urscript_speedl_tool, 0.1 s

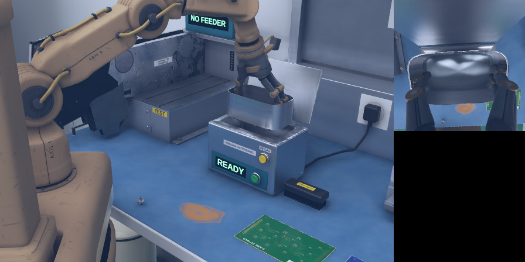R 142 373 1003, 24 94 24, 73 -1 -69, 101, tips 0 -57 122, 10 58 123, -10 58 123. Camera 1436, 0 41 91, 100 0 0

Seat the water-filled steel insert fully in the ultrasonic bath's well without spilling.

speedl(in_tool([-0.007, 0.002, -0.002, 0.00, 0.00, 0.00]), a=5)
rq_move(0)
set_thumb([0.000, 0.000, 0.000])
set_index([0.000, 0.000, 0.000])
set_middle([0.000, 0.000, 0.000])
